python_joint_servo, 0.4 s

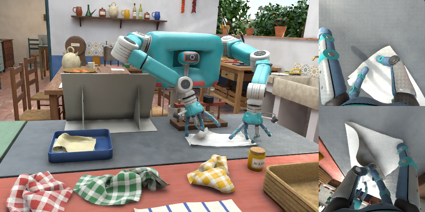R joints 81 44 -98 100 -114 38 126, 492 -91 46, 30 35 -89, -76 65 0, 0, tips 0 -7 123, 75 0 122, 0 6 122, -75 0 122. L joints 81 20 -93 50 -84 69 41, 563 112 14, 0 1 -100, 100 -8 0, 27, tips 0 21 123, 96 0 108, 0 -20 123, -96 0 108. Torso joints 475. Base. Camera 1489 -644 452, -91 32 -26, 32 95 4
right.servo_j([1.416, 0.771, -1.718, 1.754, -1.988, 0.669, 2.198])
right.gripper.move(0.000)
right.move_thumb(0.000, -0.007, 0.123)
right.move_index(0.075, 0.000, 0.122)
right.move_middle(0.000, 0.006, 0.122)
right.move_ring(-0.075, 0.000, 0.122)
left.servo_j([1.409, 0.345, -1.616, 0.868, -1.471, 1.207, 0.707])
left.gripper.move(0.027)
left.move_thumb(0.000, 0.021, 0.123)
left.move_index(0.096, 0.000, 0.108)
left.move_middle(0.000, -0.020, 0.123)
left.move_ring(-0.096, 0.000, 0.108)
torso.move(0.475)
base.move(0.000, 0.000, 0.000)

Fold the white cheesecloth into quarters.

right.servo_j([1.417, 0.795, -1.738, 1.772, -2.001, 0.645, 2.208])
right.move_thumb(0.000, 0.022, 0.099)
right.move_index(0.076, 0.000, 0.122)
right.move_middle(0.000, -0.032, 0.085)
right.move_ring(-0.076, 0.000, 0.122)
left.servo_j([1.405, 0.341, -1.617, 0.860, -1.471, 1.205, 0.703])
left.gripper.move(0.029)
left.move_thumb(0.000, 0.021, 0.122)
left.move_index(0.096, 0.000, 0.109)
left.move_middle(0.000, -0.022, 0.124)
left.move_ring(-0.096, 0.000, 0.109)
